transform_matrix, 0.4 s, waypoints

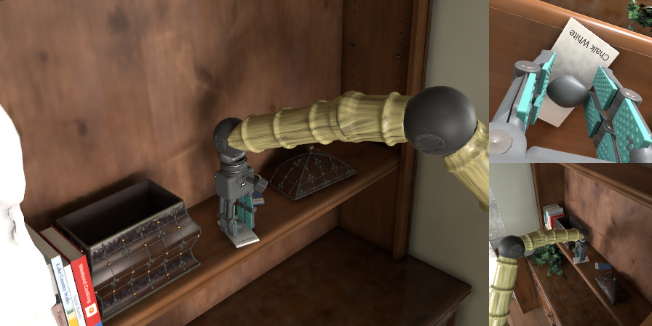R 799 -494 1331, 1 2 -100, 71 70 2, 43. Camera 680 648 2121, 7 -87 -48, -100 -5 -6
matrix: -0.704 0.710 0.013 0.799 0.710 0.704 0.016 -0.494 0.002 0.020 -1.000 1.331; gripper: 0.043

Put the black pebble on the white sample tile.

matrix: -0.703 0.711 0.015 0.797 0.711 0.703 0.017 -0.496 0.001 0.023 -1.000 1.322; gripper: 0.033
